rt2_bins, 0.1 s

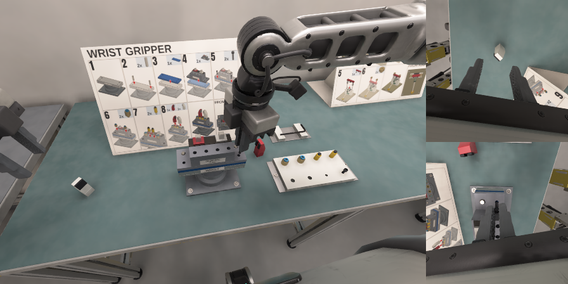R 350 -141 1001, 0 0 -100, -98 -19 0, 9. L 379 280 1034, 0 0 -100, 100 -9 0, 46. Base. Head -13 50. Camera 115 -18 1309, 63 -15 -76, -23 -97 0

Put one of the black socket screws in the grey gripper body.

0 128 128 127 128 128 128 255 128 128 128 128 128 128 148 128 128 128 128 128
